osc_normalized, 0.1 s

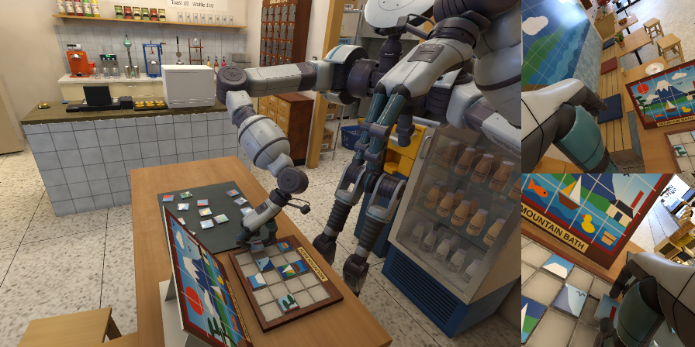R 631 -22 37, -1 -2 -100, 92 -38 0, 23, tips 25 28 134, 25 86 136, 9 55 79. L 648 305 505, 0 0 -100, -100 0 0, 119, tips 22 14 152, 30 -130 154, 6 -130 154. Base. Camera 1091 474 666, -60 -65 -47, -75 66 5

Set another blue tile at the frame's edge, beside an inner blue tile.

[0.003, 0.024, -0.011, 0.001, 0.001, 0.031, 0.87, 0.000, 0.000, 0.000, 0.000, 0.000, 0.000, 0.000, 0.000, 0.000, 0.000, 0.000, 0.000, 0.000, 0.000, 0.000, -1.00, 0.000, 0.000, 0.000, 0.000, 0.000, 0.000, 0.000, 0.000, 0.000, 0.000, 0.000, 0.000]
